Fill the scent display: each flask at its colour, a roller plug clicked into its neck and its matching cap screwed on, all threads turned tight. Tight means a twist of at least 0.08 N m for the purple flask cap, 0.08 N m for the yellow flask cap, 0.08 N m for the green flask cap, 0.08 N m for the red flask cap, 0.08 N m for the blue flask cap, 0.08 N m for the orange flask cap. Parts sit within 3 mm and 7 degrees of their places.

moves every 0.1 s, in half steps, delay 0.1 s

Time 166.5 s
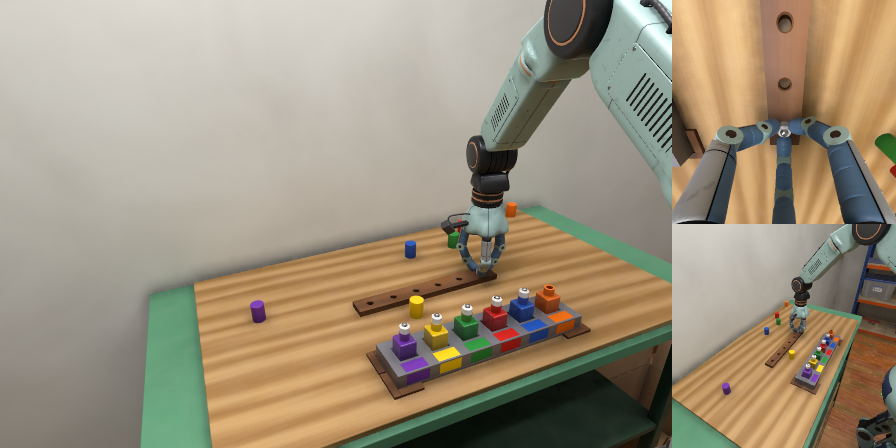C524 R577617448500600500518500598012t500486646i513507646m488507646e582495385

hold
hold
R500476500t500511494i486492492m514492491
R501448496t500515492i481490488m519489487
R507418485i481489488
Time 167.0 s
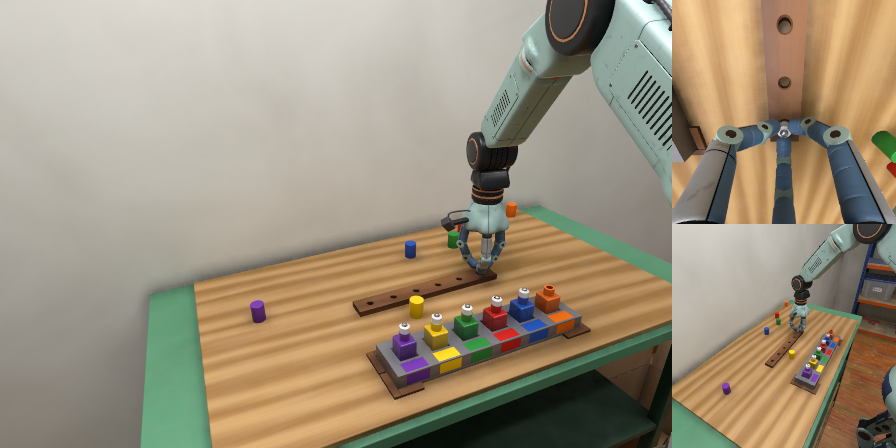C524 R577612448500600500518500598011t500487646i512507646m489506646e582492382

R513406471
R525416447
R535440425
R544466409
R547486399
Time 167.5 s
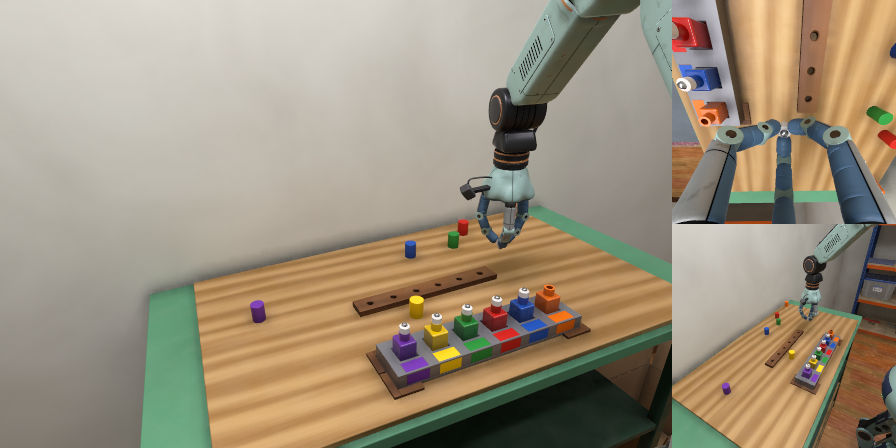C524 R584593432500600501518499598011t500487646i512507646m489506646e586474365

R548500398
R546506403
R535514425
R523522453
R510516480
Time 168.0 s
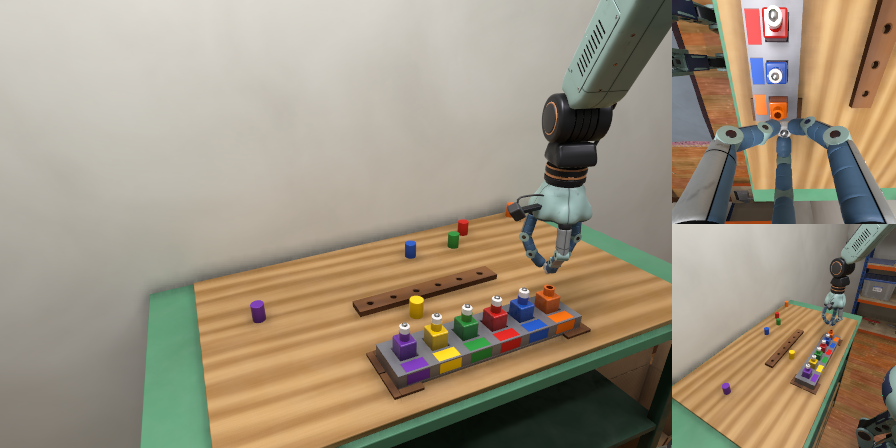C524 R594595410500600501518499598011t500487646i512507646m489506646e591466354

R502506494
R500500500500500500500
R500500500
hold
hold
R499504502
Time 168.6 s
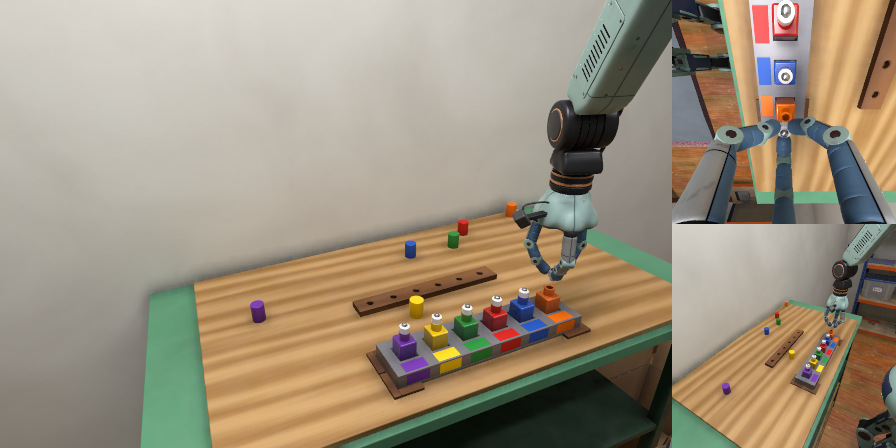C524 R595596409500600500518500598011t500487646i512507646m489506646e591466354

R499508504
R501510502
R502510501
R500510500
R498510499
